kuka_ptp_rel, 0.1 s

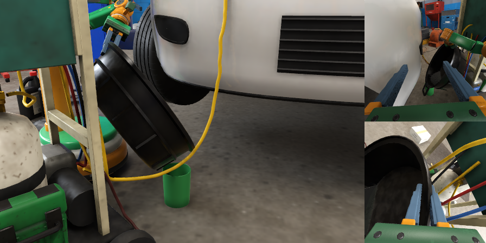R joints 4 -5 -5 106 -62 -103 -141, 311 -334 588, 3 -82 -57, -79 -36 49, 14. L joints -66 20 41 140 126 -59 91, 231 137 716, 61 -77 -18, -79 -62 1, 80. Torso joints 529. Camera 704 -1255 720, -16 93 -34, 99 17 0

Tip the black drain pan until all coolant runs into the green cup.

R: GRIP(0.0)
